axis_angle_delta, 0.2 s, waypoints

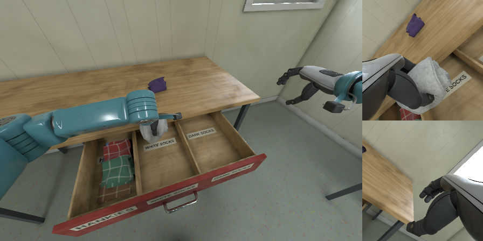R 596 -360 982, 49 8 -87, 85 15 50, 59, tips 15 10 124, 21 84 125, 4 84 125. L 551 108 836, 0 0 -100, -95 -31 0, 25, tips 15 -28 124, 21 -67 125, 5 -68 125. Base. Head 0 45. Camera 211 0 1227, 71 0 -71, 0 -100 0

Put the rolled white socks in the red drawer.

right position: 0.0 0.1 -0.1; gripper: 6.0; thumb: 0.0 0.0 0.0; index: 0.0 0.0 0.0; middle: 0.0 0.1 0.0
left position: -0.2 -0.1 -3.9; rotation: -0.95 -0.31 0.10 0.1; gripper: 2.3; thumb: 0.0 -0.1 0.0; index: 0.0 0.1 0.0; middle: 0.0 0.0 0.0
base: 0.0 0.0 0.0
